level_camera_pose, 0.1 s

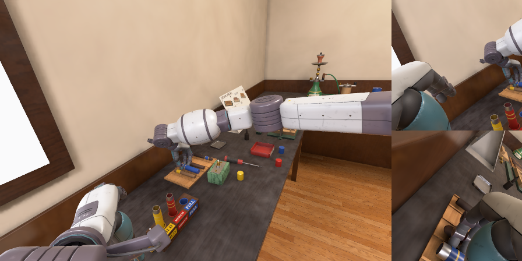R -118 559 841, 6 100 -5, 57 0 82, 21, tips 22 37 153, 33 79 154, 9 79 154. L -181 328 288, 1 89 46, 48 40 -78, 119, tips 22 14 152, 30 -130 154, 6 -130 154. Base. Camera 592, -4 40 92, 100 10 0
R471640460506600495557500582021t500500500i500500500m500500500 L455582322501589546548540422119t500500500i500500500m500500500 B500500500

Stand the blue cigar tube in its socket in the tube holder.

R471640460506600495557501582007t501510498i499495499m500495499
